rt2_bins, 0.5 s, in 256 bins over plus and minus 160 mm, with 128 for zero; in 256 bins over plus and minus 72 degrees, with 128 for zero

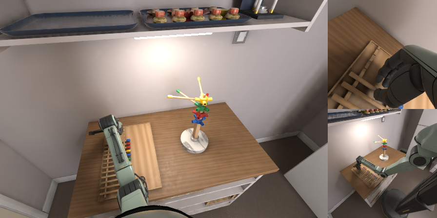R 704 182 47, -16 0 -99, 99 2 -16, 13, tips 20 40 148, 31 72 149, 8 72 150, -13 48 79. Base. Head -11 43. Camera 111 -16 821, 72 -14 -68, -19 -98 0

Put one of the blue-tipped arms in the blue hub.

0 128 128 114 128 128 128 228 128 128 128 128 128 128 128 128 128 128 128 128 128 128 128 128 128
